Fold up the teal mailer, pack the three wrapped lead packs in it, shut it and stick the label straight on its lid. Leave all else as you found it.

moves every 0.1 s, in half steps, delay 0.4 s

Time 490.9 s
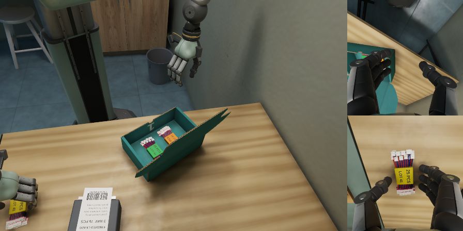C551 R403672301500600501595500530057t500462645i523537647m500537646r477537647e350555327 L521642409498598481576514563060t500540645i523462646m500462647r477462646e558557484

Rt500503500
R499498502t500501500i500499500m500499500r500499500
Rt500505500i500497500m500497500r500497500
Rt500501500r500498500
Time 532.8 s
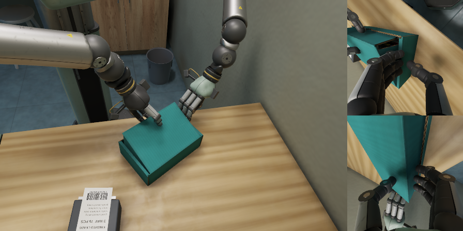C551 R494651364548588498437536569036t500472645i523529647m500526646r477525646e404558325 L525660380458582461560557556006t500512645i523489647m500489647r477489647e557567475

R486528512511500512500t500499500i500504500m500504500r500504500e511506504
R486526512510500509500t500496499i500506500m500507500r500507500 Li500499501
R491520510506500506500t500495499i500504500
R492518504t500496499i500501500r500505500
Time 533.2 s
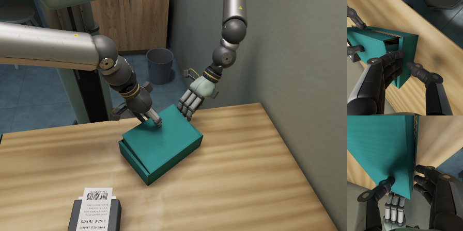C551 R493654366538592509435520573040t500469645i523530647m500527646r477526646e406558326 L525660379458582461560557556006t500512645i523489646m500489647r477489647e557567475

R496516501t500498500m500502500r500503501
R496516499
hold
R496510499
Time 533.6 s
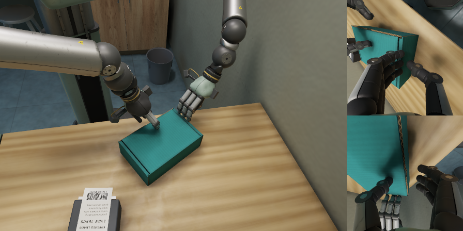C551 R491658368534593513434514574052t500463644i523535647m500533646r477532646e407560326 L525660379458582461560557556005t500512645i523489646m500489647r477489647e557567475

Rt500501501 Li500498501
Rt500502501
R496506499 L497510501
R492488498 L499498502
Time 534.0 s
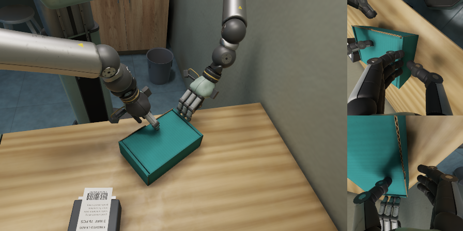C551 R491659368535593512434516574053t500462644i523534647m500533646r477534647e407560326 L525660379458582461560557556005t500512645i523489646m500489647r477489647e557567475

R489466496t500503501 L502480507
R489448496 L509460526
R487446502t500501500 L516448545i500501500r500499500
R491466503 L510464535
L504486514m500499499
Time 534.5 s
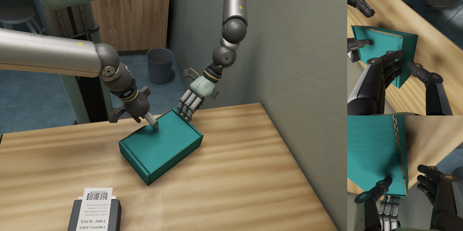C551 R490658368534593512434514574052t500463645i523534647m500534646r477534647e406560326 L525659380458583462560556556005t500512645i523489647m500489647r477490646e557567475

hold
Lm500499500
hold
hold
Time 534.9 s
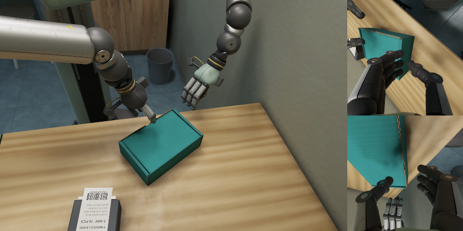C551 R488649368534593513434514574051t500465645i523534647m500534646r477534647e403554325 L528651386459583462560556556005t500512645i523489647m500490647r477490646e558563483

B496501498
B483503491
B468506482
R491494508 L491494508 B458508477
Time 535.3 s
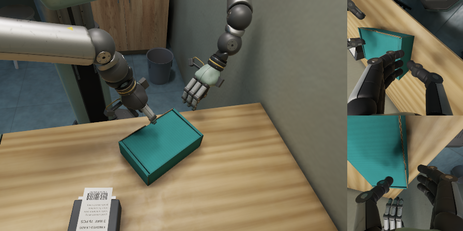C551 R488649368534593513434514574051t500465645i523534647m500534646r477534647e404554325 L528651386459583462560556557006t500512645i523489647m500489647r477490646e558563483

B458507478
B468505484
B485502492
hold
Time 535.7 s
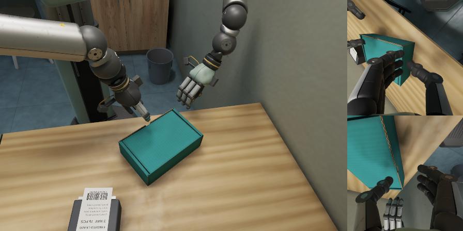C551 R481650372534593512437513576051t500465645i523534647m500534646r477534647e397554331 L522652389457583464562556554006t500512645i523489647m500489647r477490646e555563486

hold
hold
hold
hold
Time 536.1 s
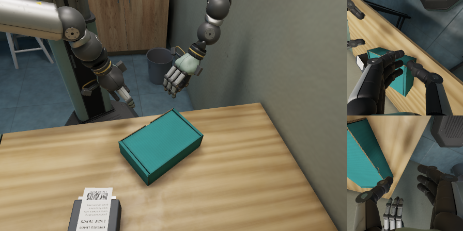C551 R471649381535593510440514579051t500465645i523534647m500534646r477534647e384554345 L512651397456583465565556552006t500512645i523489647m500489647r477490646e549563490

hold
hold
hold
hold
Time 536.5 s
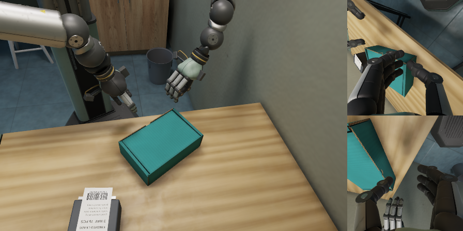C551 R471649380535593510440514579051t500465645i523534647m500534646r477534647e384554344 L513651395456583465565556552006t500512645i523489647m500489647r477490646e550563490

R493494481491508501500t500502500i500498500m500499501r500498500 L492490520504500489500
R487490460482516503500t500505500i500495500m500496501r500495500 L484478545507500477500
R481486440475522505500t500509500i500492500m500492500r500491500 L477468566513502466500
R477488424469528507500t500507500i500490500r500489500 L474466578517502457500
